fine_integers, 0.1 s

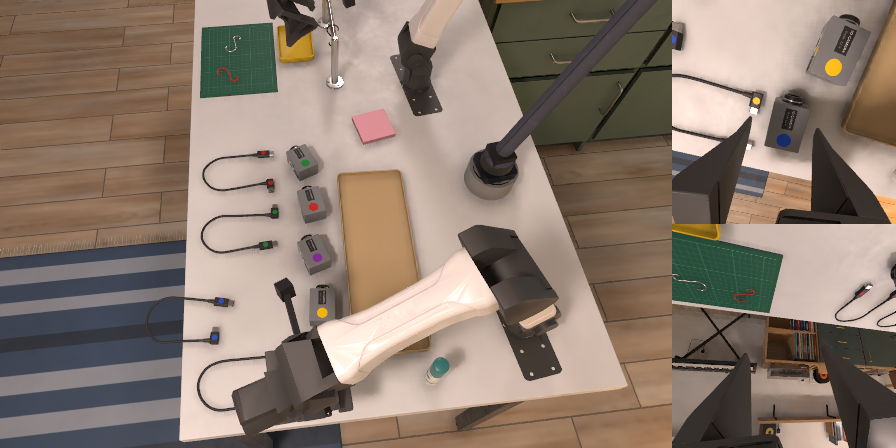R 354 -346 175, 64 5 -77, -25 96 -15, 75. L 450 279 71, 3 -23 -97, -100 7 -4, 65. Camera 453 488 859, -12 -47 -87, -97 24 1
35362,-34597,17538,-3740,24222,-681,7500,44975,27875,7149,20319,-21894,2844,6500

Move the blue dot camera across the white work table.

35361,-34592,17531,-3749,24229,-674,7500,46036,27954,6998,20685,-21687,3045,6511
